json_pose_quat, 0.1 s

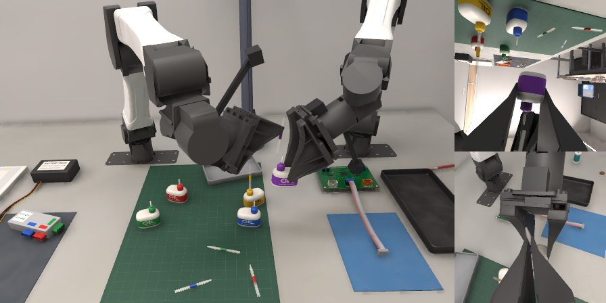R 344 38 227, -36 76 -54, 87 48 10, 3. L 345 67 131, 20 -84 -51, 98 17 11, 29. Camera 864 -33 498, -85 -3 -52, -1 100 -4
{"right": {"position": [0.344, 0.038, 0.227], "rotation": [0.389, -0.424, -0.768, -0.282], "gripper": 0.003}, "left": {"position": [0.345, 0.067, 0.131], "rotation": [0.408, 0.581, 0.647, -0.280], "gripper": 0.029}}

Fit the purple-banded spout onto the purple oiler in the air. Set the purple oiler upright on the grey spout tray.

{"right": {"position": [0.341, 0.047, 0.233], "rotation": [0.424, -0.429, -0.747, -0.280], "gripper": 0.000}, "left": {"position": [0.346, 0.067, 0.132], "rotation": [0.409, 0.580, 0.647, -0.279], "gripper": 0.019}}
